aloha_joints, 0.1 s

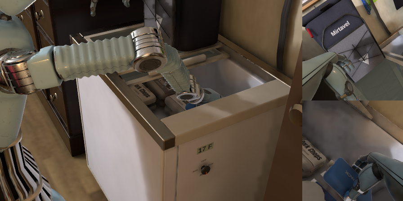R joints 116 50 -138 79 9 -10 133, 758 -163 592, -9 5 -99, 97 22 -7, 89, tips 16 34 128, 24 139 127, 6 139 127, -11 140 123, -28 134 106. L joints 56 91 1 137 72 -76 60, 553 194 922, 12 -10 -99, -98 12 -13, 108, tips 16 -23 126, 25 -155 127, 6 -155 127, -11 -156 122, -28 -156 103. Torso joints 143. Camera 12 -1092 1475, 40 72 -57, 87 -49 0
[0.972, 1.592, 0.010, 2.389, 1.252, -1.333, 1.049, 1.00, 0.016, -0.023, 0.126, 0.025, -0.155, 0.127, 0.006, -0.155, 0.127, -0.011, -0.156, 0.122, -0.028, -0.156, 0.103, 2.029, 0.868, -2.405, 1.375, 0.154, -0.172, 2.322, 0.82, 0.016, 0.034, 0.128, 0.024, 0.139, 0.127, 0.006, 0.139, 0.127, -0.011, 0.140, 0.123, -0.028, 0.134, 0.106, 0.143]

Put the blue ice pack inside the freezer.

[0.969, 1.591, 0.010, 2.390, 1.251, -1.332, 1.049, 1.00, 0.016, -0.023, 0.126, 0.025, -0.155, 0.127, 0.006, -0.155, 0.127, -0.011, -0.156, 0.122, -0.028, -0.156, 0.103, 2.030, 0.875, -2.418, 1.368, 0.062, -0.161, 2.424, 0.68, 0.017, 0.052, 0.131, 0.024, 0.121, 0.129, 0.006, 0.128, 0.126, -0.011, 0.136, 0.123, -0.028, 0.134, 0.106, 0.144]
